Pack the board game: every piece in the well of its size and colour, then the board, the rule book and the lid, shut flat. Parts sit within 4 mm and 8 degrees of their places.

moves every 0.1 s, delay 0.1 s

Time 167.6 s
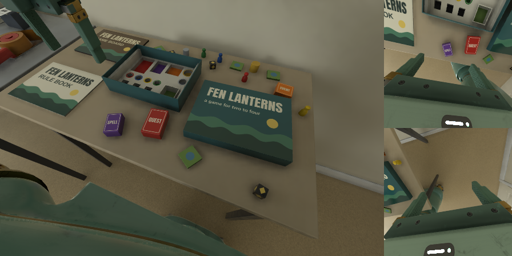C558 R641546289500600500593500463110e572485268 L444546326499600500593500464110e388488280

hold
R500497499e498502503 L500497499e502494497
R500491498e496506509 L500492498e506483492
R499484498e495506511 L499485498501500500500e508472489
R499478498501500500500e496502509 L499478498e509466489
R500474498e498498505 L499474498e509464489
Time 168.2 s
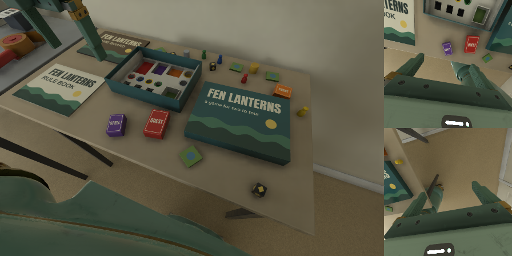C558 R641545290500600500593500463110e571490272 L444546328499600500593501464110e391486279

R500473499e500496503 L500473499e509466491
R500475500e501493501 L500474500e507469493
R500477500e501491499 L500477500e505472495
R500478499e502490498 L500478499e504474496
R500478499e502490498 L500479499e504475496
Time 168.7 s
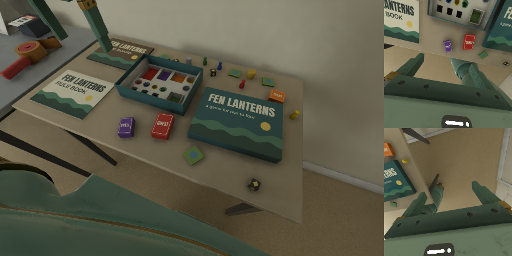C558 R643543296500600501593500463110e574499279 L446544333499600500593501464110e398480281

R500480500e502490498 L500480500e503476497
R500481500e502490497 L500480500e503476498
R501479500e503489497 L500479500e503476498
R501480499e503489497 L500480500e503476498
R500480500e503490497 L500479500e503476498
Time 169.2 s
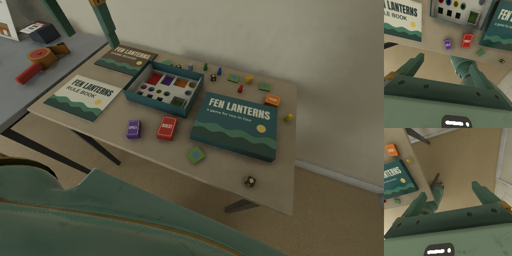C558 R645544301500600500593500463110e577505282 L448545338499600500593501464110e401479284

R500479501e503490497 L500478500e503476498
R500480500e504491497 L500480500e503477499
R500485500e503494498 L500485500e503479501
R500492501500500500500e503500500 L500491501e502484502
Re502504501 L500497501499500500500
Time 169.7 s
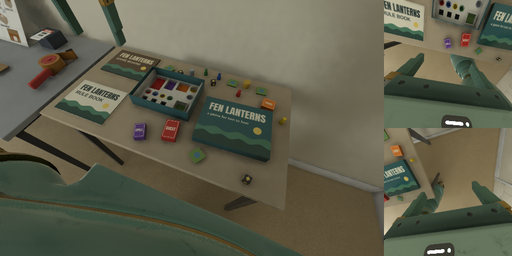C558 R647546305500600500593500463110e581511285 L450547342499600500593501464110e405478288

hold
L500499500500500500500
hold
hold
B500501499
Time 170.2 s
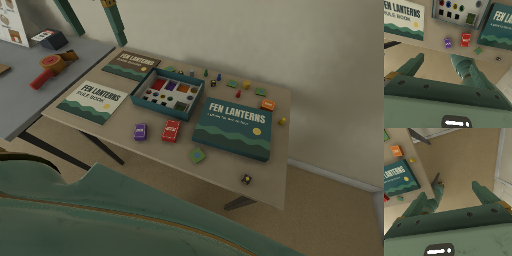C558 R647547305500600500593500463110e581513285 L450547343499600499593500464110e405477289

B500506497
R500499500 B500513492
B500520487
B501528482
B501535478
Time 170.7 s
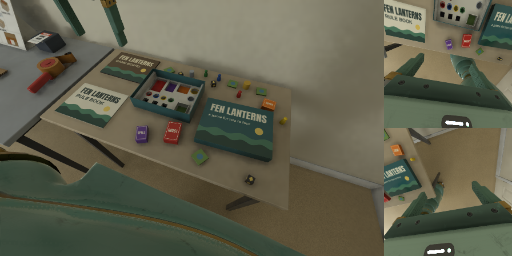C558 R647547305500600500593500463110e582513285 L450547343499600500593501464110e406477288

L499500500 B502541474
B502547470
B502552467
L499500500 B502556465
B503558464
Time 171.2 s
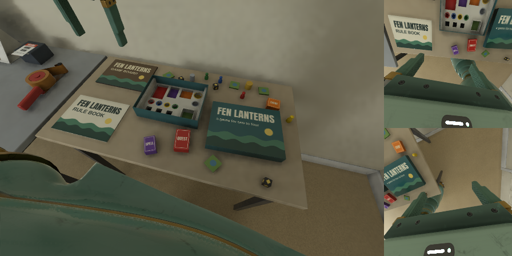C558 R647547305500600500593500463110e583513285 L450547343499600500593501464110e407477286

B503560462
B503560462
B503560462
B502558464
B502555465
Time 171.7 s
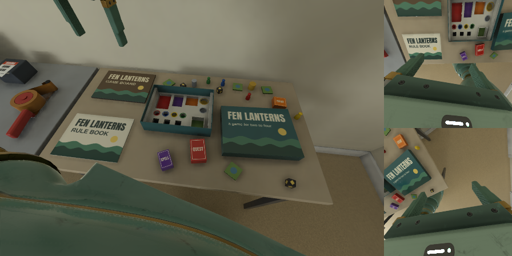C558 R647547305500600500593500463110e584513285 L450547343499600499593500464110e407477286

B502551467
B502547470
B502542474
B501536478
B500528483
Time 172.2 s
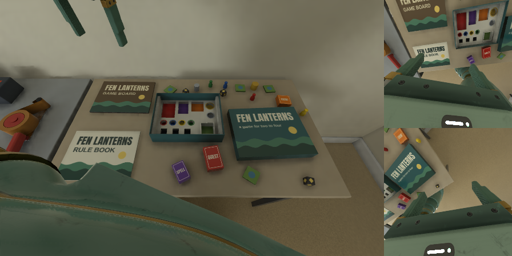C558 R647547305500600500593500463110e583513285 L450547343499600499593500464110e407477287

B500520487
B501513492
hold
hold
hold
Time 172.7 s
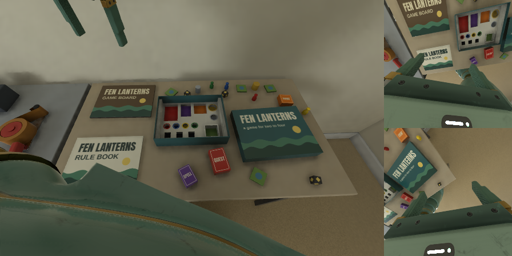C558 R647547305500600500593500463110e582513285 L450547343499600499593500464110e406477288

hold
hold
hold
hold
hold
hold
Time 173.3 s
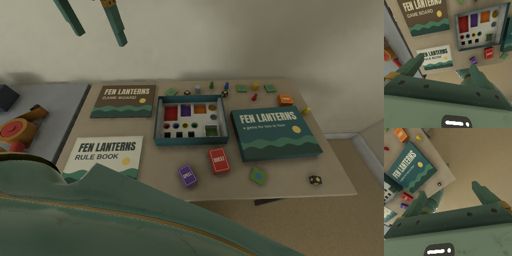C558 R647547305500600500593500463110e581513285 L450547343499600499593500464110e405477289

L497501499
L493503498499500500500
L487506497498500499500
L480510495497500499500
L475515493496501499500e476519498
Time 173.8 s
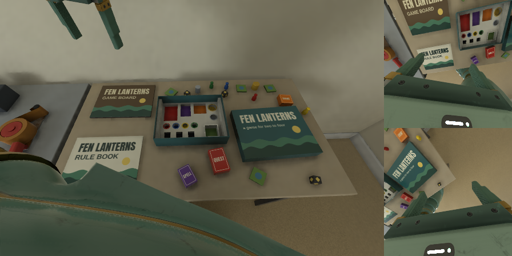C558 R647547305500600500593500463110e581513285 L446549342500600498593499464110e403478288

L472520490495502498500e472525498
L471526487493503497500e470530498
L472533483492504497500e469535498
L475539480491507497500e469542500
L481545477490510496500e471548501
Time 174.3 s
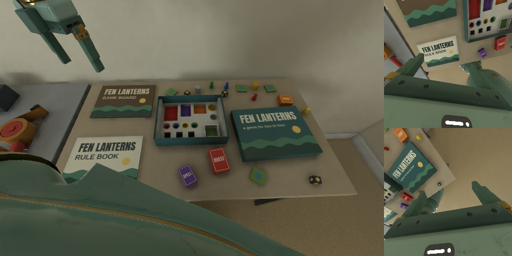C558 R647547305500600500593500463110e581513285 L433563335505599486591490459110e388492287

L490549474489513494500e475554504
L499552472489516493500e480560507
L509553470490520493500e486565510
L519551470491524492500e494568514
L529549470492528492500
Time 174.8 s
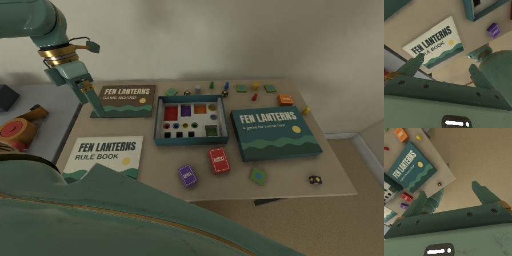C558 R647547305500600500593500463110e582513285 L431589321510594466573470439110e376521289

L538545471495531491500e513568522
L545540471497534490500e521565524
L550531473500536490500e530559527
L553525475502537490500e538553528
L554519476505537490500e544546528
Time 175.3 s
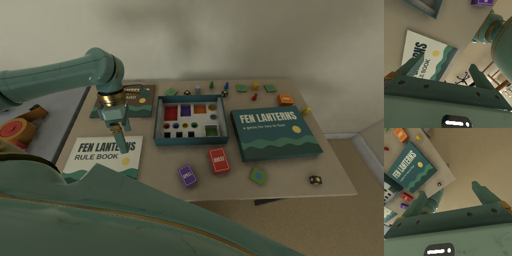C558 R647546305500600500593500463110e581513285 L453609307501590457520457412110e384556300

L553513478507537490500e548538527
L550508480508537490500e551531526
L547503482510536490500e552523523
L544499482511533491500e551517520
L540496483511530491500e549511517
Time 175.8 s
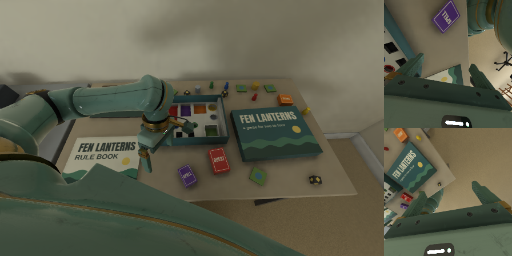C558 R647547305500600500593500463110e581513285 L479615297492596473453472416110e410575315

L535495485511528492500
L530494487511525493500
L526494489509521494500
L520494490507517495500
L515495492506513496500
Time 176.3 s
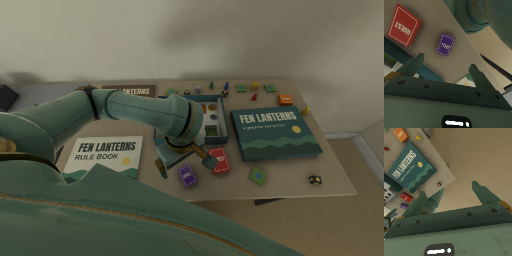C558 R647547305500600500593500463110e581513285 L495612290497600494418494443110e433578322

L510496494504508497500
L505498497502504498500
hold
hold
L500500500500500500500
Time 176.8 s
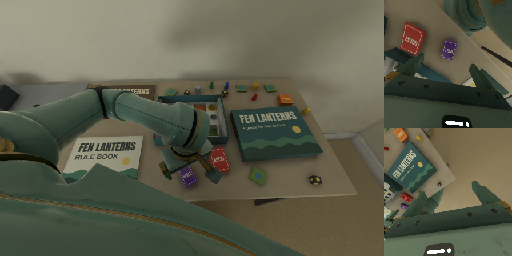C558 R647547305500600500593500463110e581513285 L499611288500600499412500452110e440578323

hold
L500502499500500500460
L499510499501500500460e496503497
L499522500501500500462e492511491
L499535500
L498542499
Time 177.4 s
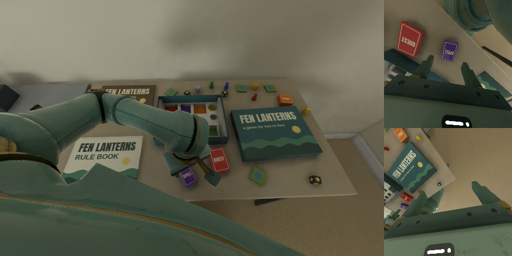C558 R647547305500600500593500463110e581513285 L499618288500600500412500452067e438580321

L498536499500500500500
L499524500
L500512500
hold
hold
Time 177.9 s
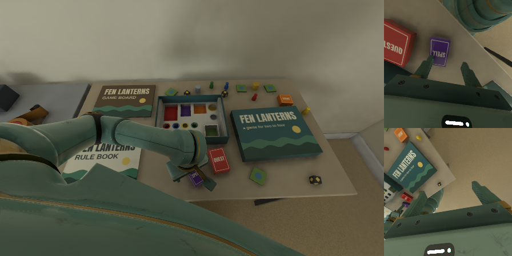C558 R647547305500600500593500463110e581513285 L499631288500600500412500452067e432592311

hold
hold
L508499504500502500506e508502500
L518498509500505500500e517502502
L532497515500509500500e530501504
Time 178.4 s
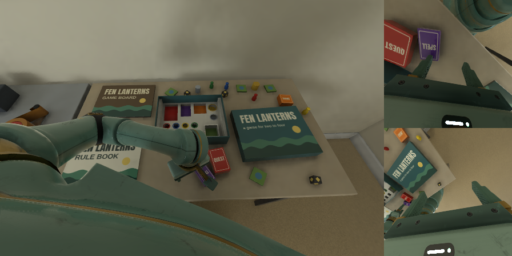C558 R647547305500600500593500463110e582513285 L501631289500600500411500454073e433592310

L543497520500512500500
L548497522500513500500
L546497522500513499500
L537497517500511499500
L526497511500508499500e523500496
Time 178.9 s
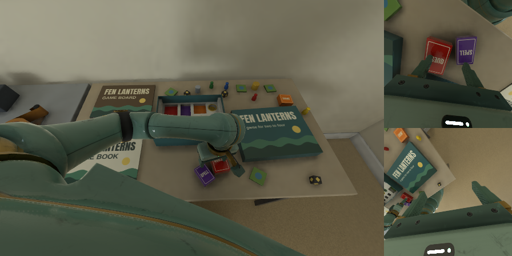C558 R647547305500600500593500463110e581513285 L523630300499600499403499474073e452591312

L513498505e512502496
hold
hold
hold
hold
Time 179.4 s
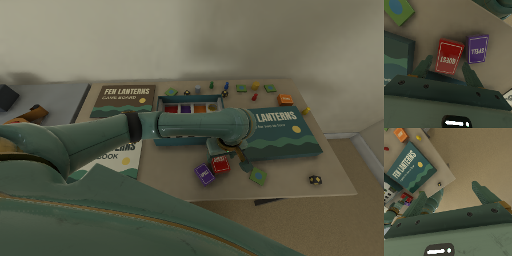C558 R647546305500600500593500463110e581513285 L528629302500600499402500479073e459591311

L500505500
L499511501
L499513500
L499512500501500500460
L500508500501500500460
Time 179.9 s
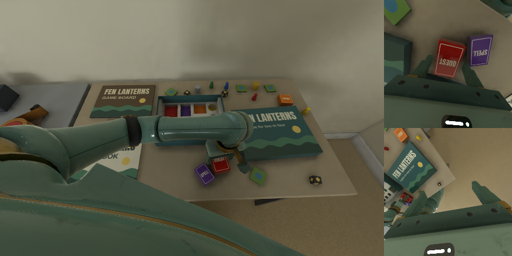C558 R647546305500600500593500463110e581513285 L528634302500600499402500479072e458594309

L500503500500500500460
L500503500500500500490
L500503500500500500490
L500503500500500500490
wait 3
L500491500
L498477502
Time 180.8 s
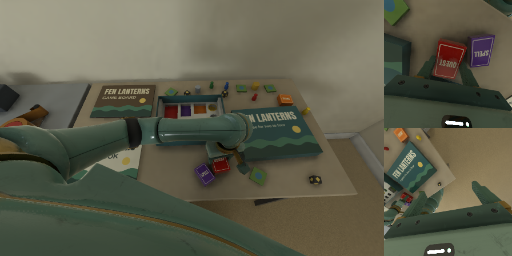C558 R647546305500600500593500463110e581513285 L528634302500600500402500479058e458594309

L493458510500501500500e498474526
L484449519500502500500
L473458531500503500500
L464474542500504500500e461471524
L458490548499504500500e455484511
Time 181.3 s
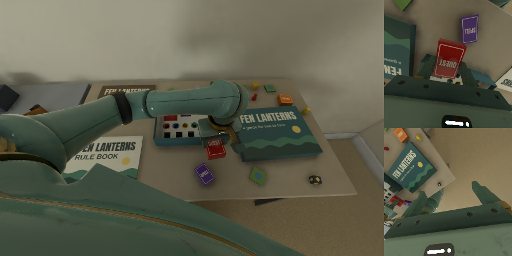C558 R647547305500600500593500463110e581513285 L519615312501600501402501482058e453582321

L456501551500504501500e455497499
L455508550500504501500e460505491
L456509550501504501500e465506490
L456509550501504500500e470505489
L456509549501504500500e476504490
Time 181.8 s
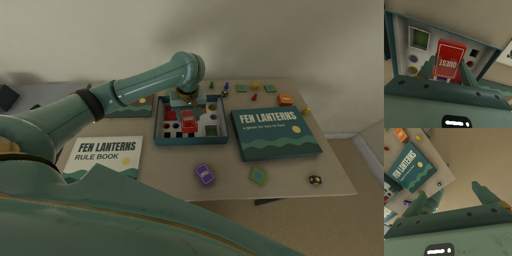C558 R647547305500600500593500463110e581513285 L497617338500600500401500490058e431579321

L457511548500504500500e482505490
L461515543500504501500
L473521529501503501500
L486523514
L496516505
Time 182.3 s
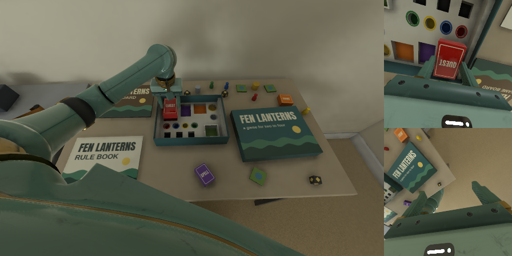C558 R647547305500600500593500463110e581513285 L479625359500600499400500496058e423582316

hold
hold
L500499499
hold
hold
L500499499
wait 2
L500500500500500499500
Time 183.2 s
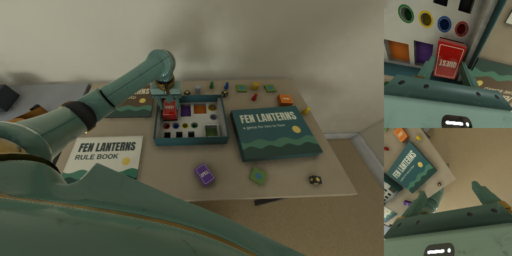C558 R647547305500600500593500463110e581513285 L479628359500600500400500496058e423585314

L500501500
L500504500
L500507500
L500510500
L500510499
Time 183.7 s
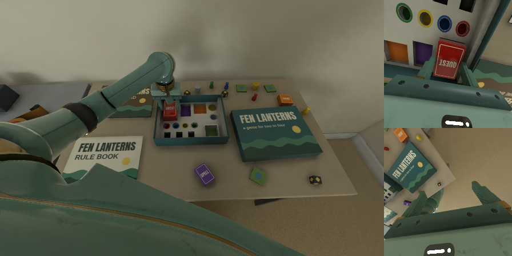C558 R647547305500600500593500463110e581513285 L479630360501600500400501496058e424585314

L500507499
hold
hold
hold
L500499500500500500510
L500499500500500500504
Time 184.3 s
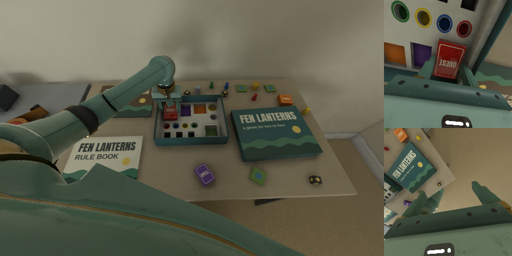C558 R647547305500600500593500463110e581513285 L479633360501600500400501496058e424587313

L500493499
L500482499
L506474489500497500505
L515473471500493500500
L523480454500490500500
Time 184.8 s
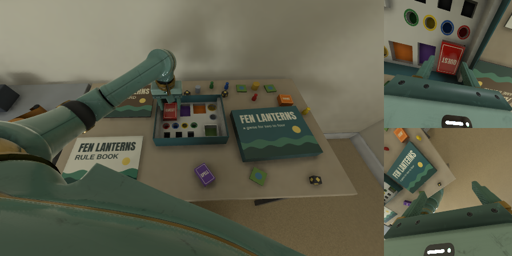C558 R647547305500600500593500463110e581513285 L481625357501600501400501493067e423584314

L528488445500488500500e501499501
L530495441500487500500e508503501
L530497440499487500500e513502503
L530497439499487500500e519501506
L531497440499486500500
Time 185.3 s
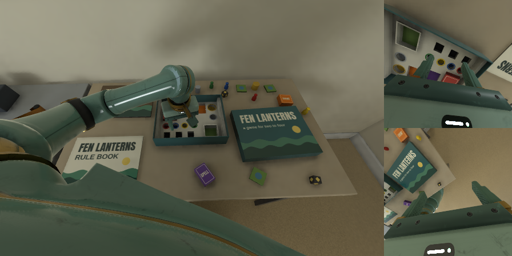C558 R647547305500600500593500463110e581513285 L495621328501600501404501472067e424583316

L531497440499486499500
L531497439499487499500
L529502441500488500500e542503503
L527510445500488500500e542510495
L520518458499491500500e529517487
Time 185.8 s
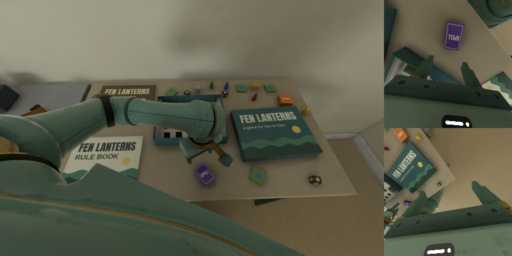C558 R647547305500600500593500463110e581513285 L510621298500600502413501450067e441583320

L510524478e510522482
L502522493
hold
hold
hold
